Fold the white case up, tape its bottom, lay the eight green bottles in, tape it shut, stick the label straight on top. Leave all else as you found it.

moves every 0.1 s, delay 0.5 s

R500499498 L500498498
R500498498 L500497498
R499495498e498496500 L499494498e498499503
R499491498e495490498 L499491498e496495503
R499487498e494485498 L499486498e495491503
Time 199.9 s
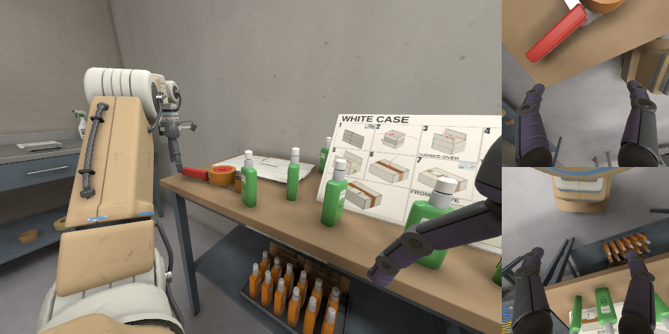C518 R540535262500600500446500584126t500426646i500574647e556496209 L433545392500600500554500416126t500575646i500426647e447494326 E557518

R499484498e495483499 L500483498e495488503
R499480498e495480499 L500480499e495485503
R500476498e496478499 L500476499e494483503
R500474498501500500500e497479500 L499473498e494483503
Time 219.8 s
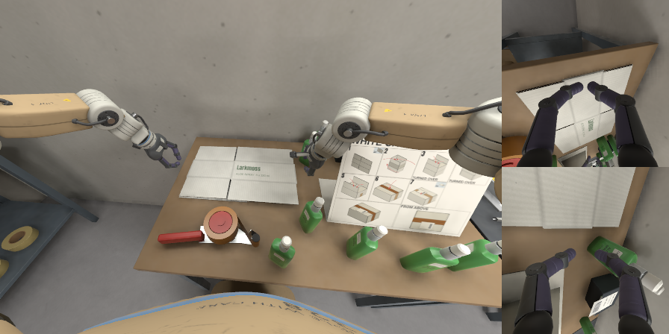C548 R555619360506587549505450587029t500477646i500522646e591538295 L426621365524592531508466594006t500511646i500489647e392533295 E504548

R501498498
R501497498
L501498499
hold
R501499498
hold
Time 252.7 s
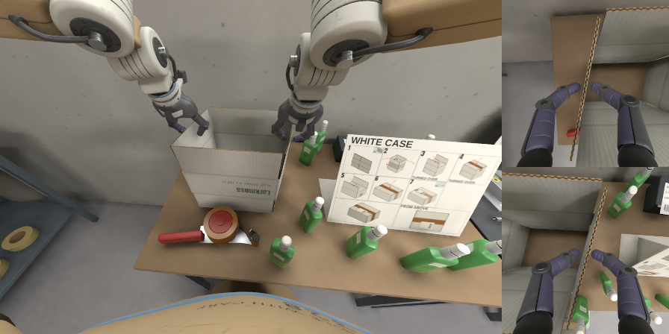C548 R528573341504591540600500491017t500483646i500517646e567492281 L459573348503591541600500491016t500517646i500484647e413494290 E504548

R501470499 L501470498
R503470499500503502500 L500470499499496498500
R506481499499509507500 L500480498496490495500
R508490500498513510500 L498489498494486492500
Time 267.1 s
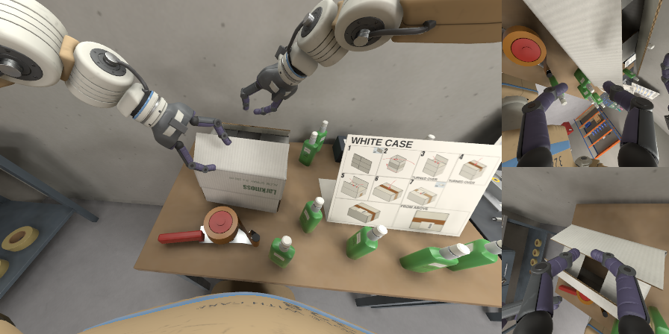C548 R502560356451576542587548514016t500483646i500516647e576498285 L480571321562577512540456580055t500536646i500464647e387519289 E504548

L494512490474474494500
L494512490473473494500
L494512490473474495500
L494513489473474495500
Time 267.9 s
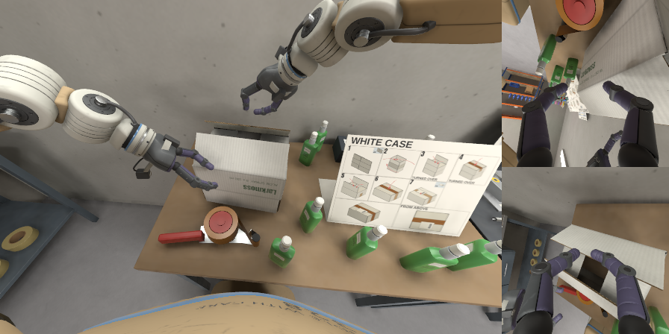C548 R502560356451576542587548514016t500483646i500516647e576498285 L475582313569572507463527589055t500536646i500464647e377531283 E504548

Re496499500 L494513490472475495500
L493513489472474496500
L493514490472474496500
L493515490471475495500
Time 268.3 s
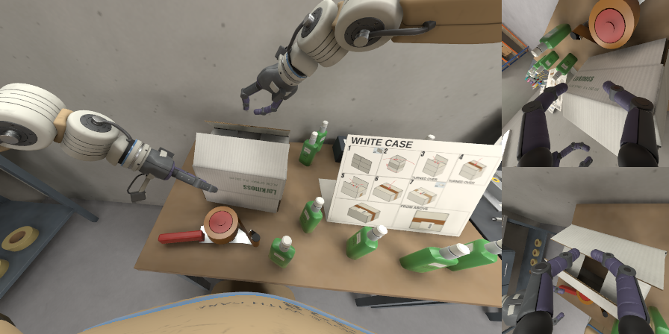C548 R502560356451576542587548514016t500483646i500516647e576498286 L471588309572569505438560551056t500536646i500464647e373536278 E504548

L493514490472476495500
L492515489471475496500
L492515490472476496500
L492515491472476496500
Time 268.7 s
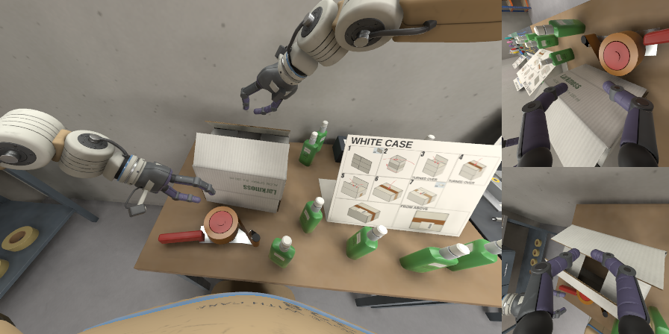C548 R502560356451576542587548514016t500483646i500516647e575497285 L468595305574567505433575498056t500536646i500464647e369539273 E504548

L493515491471476496500
L492516490470475496500
L492516490471476495500
L491516490471476495500
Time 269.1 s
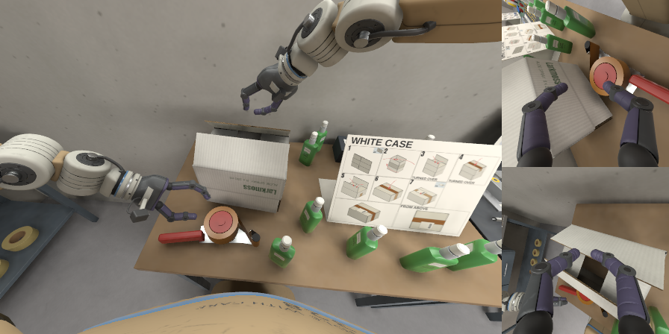C548 R502560356451576542587548514016t500483646i500516647e575497285 L465601302577564505449566445056t500536646i500464647e366543267 E504548

L492515491472477496500
L493513492477481497500
L495510494482485497500
L498505496490491498500
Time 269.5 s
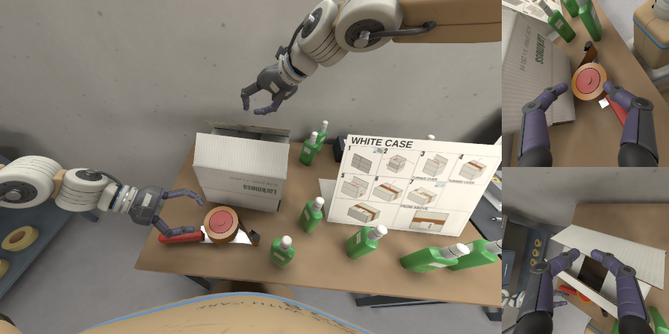C548 R502560356451576542587548514016t500483646i500516647e576497285 L461609298579561506479537409056t500536646i500464647e364546262 E504548

hold
L501498499
hold
hold
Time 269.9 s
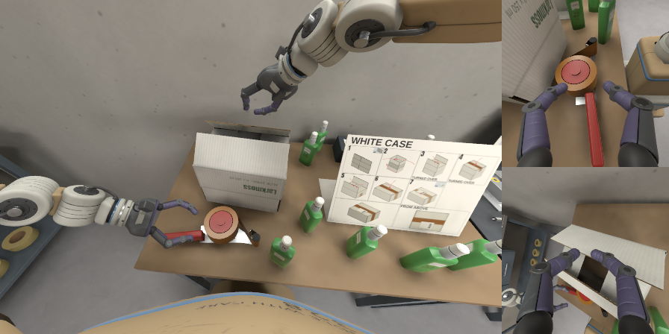C548 R502560356451576542587548514016t500483646i500516647e576497285 L458615295580559508508503400056t500536646i500464647e363547258 E504548

hold
hold
L501498500
hold
hold
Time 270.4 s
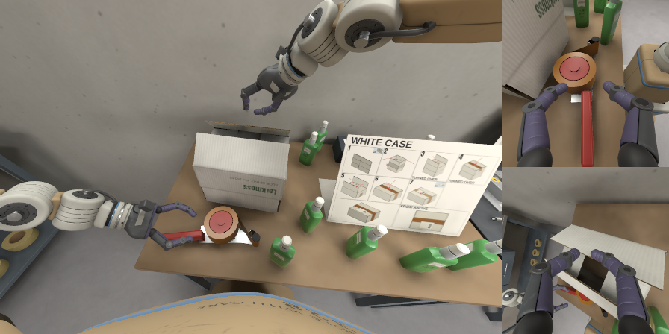C548 R502560356451576542587548514016t500483646i500516647e576497285 L458615295581559509511500401056t500536646i500464647e363547257 E504548

hold
L501511499
L501523499
L501529499
L501528499
L501523499
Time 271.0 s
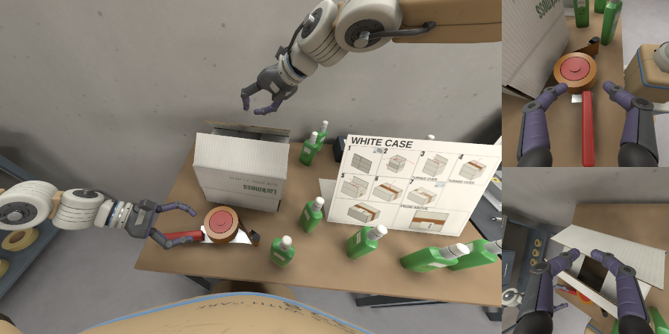C548 R502560356451576542587548514016t500483646i500516647e576497285 L458615295581559509511500401056t500536646i500464647e363547257 E504548

L501518498e505506509
L501512498e504504507
L500506499
hold
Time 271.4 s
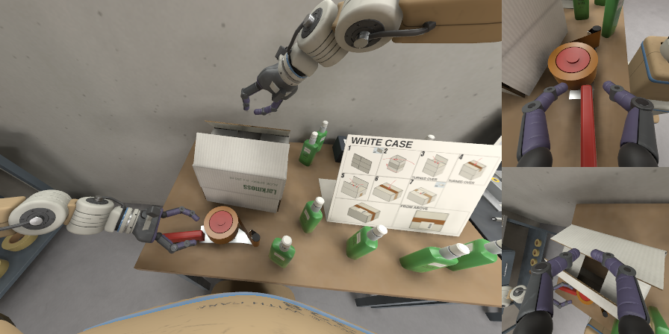C548 R502560356451576542587548514016t500483646i500516647e575497285 L458626296581558508510500401056t500536646i500464647e365552261 E504548

L501500499
hold
hold
Lt500495500i500505500
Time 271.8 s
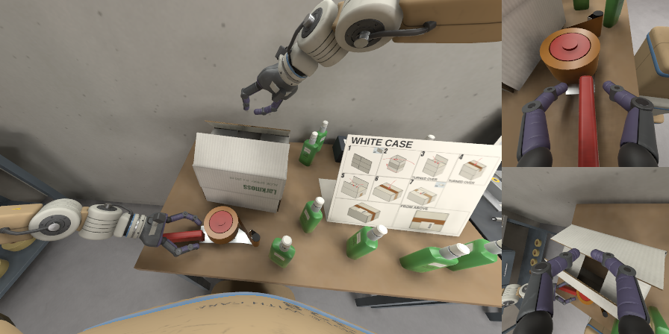C548 R502560356451576542587548514016t500483646i500516647e576497285 L458632295581558509510500401056t500536646i500464647e366555263 E504548

hold
Lt500495500i500505500
Lt500495500i500505500
Lt500495500i500506500
Lt500494500i500506500
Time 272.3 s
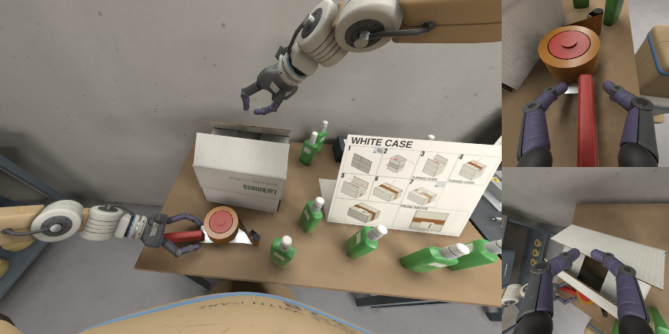C548 R502560356451576542587548514016t500483646i500516647e576497285 L458633295581559509510500401054t500535646i500465647e366555263 E504548

Lt500494500i500506500
Lt500494500i500506500
Lt500494500i500506500
Lt500494500i500506500
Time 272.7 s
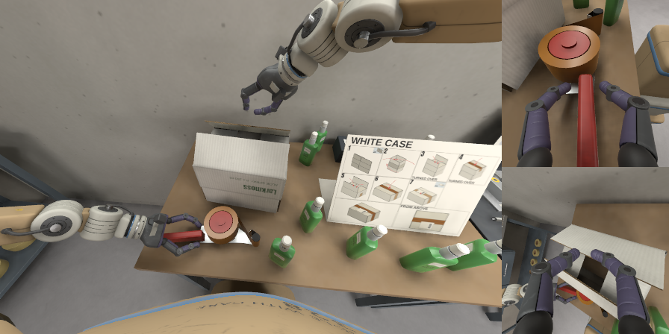C548 R502560356451576542587548514016t500483646i500516647e576497285 L458633295581559509511500401040t500528646i500471647e366555263 E504548

Lt500494500i500506500
Lt500500499i500506500
Lt500498499i500502499
Lt500489496i500515494
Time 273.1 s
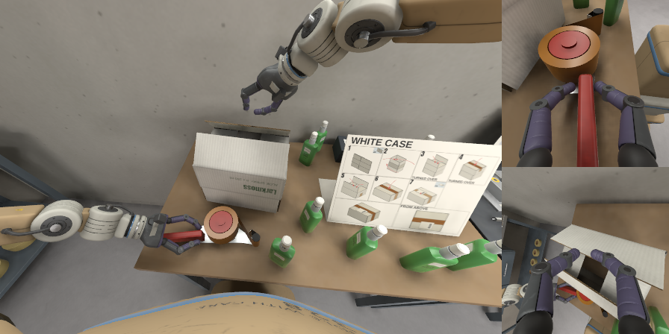C548 R502560356451576542587548514016t500483646i500516647e576497285 L458633295581559509511500401026t500521646i500478647e366555263 E504548

Lt500479491i500527486
Lt500473487i500536480
L500498499
L501495499i500536480
L502492499t500476488
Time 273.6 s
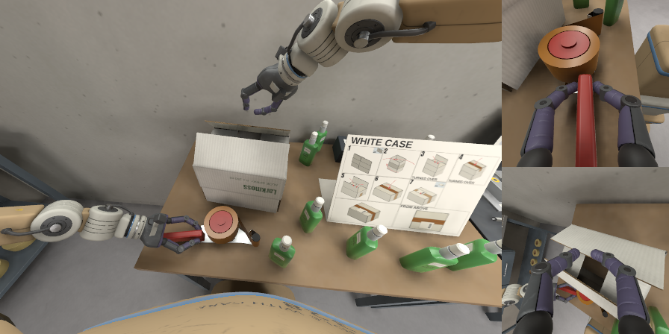C548 R502560356451576542587548514016t500483646i500516647e576497285 L458633296581559509511500401019t500518646i500483647e366555263 E504548

L503489499
L503487499
L504485500
L504484499
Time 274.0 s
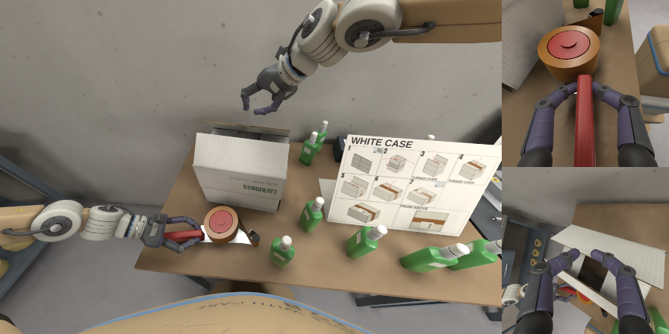C548 R502560356451576542587548514016t500483646i500516647e576497285 L458632295581559509511500401015t500515645i500483646e366555263 E504548

L503478499
L501472499
L500467499
L501469499
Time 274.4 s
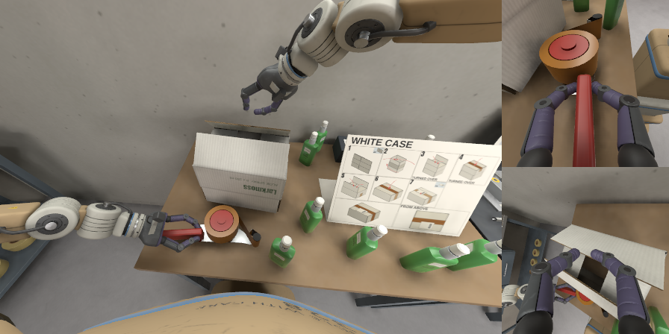C548 R502560356451576542587548514016t500483646i500516647e576497285 L459629295580559509511500401015t500515645i500483646e366553262 E504548

L502480499
hold
hold
hold
